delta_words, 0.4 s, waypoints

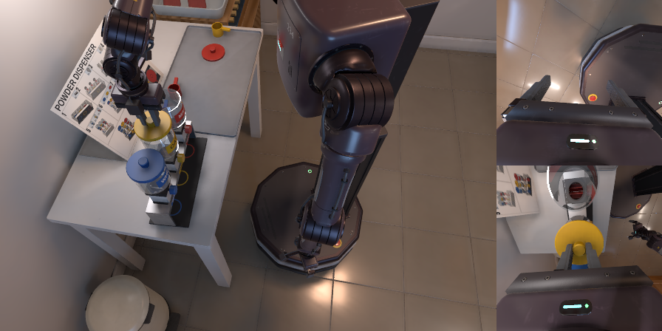R -296 725 561, -1 100 0, 99 1 -12, 24. L 136 1335 354, 0 100 0, -23 0 97, 110. Base. Camera 1807, -5 87 50, 100 6 0

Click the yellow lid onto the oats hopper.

R left 1 down 9 tipaway 0 close 24 L right 0 tipaway 0 B500500500
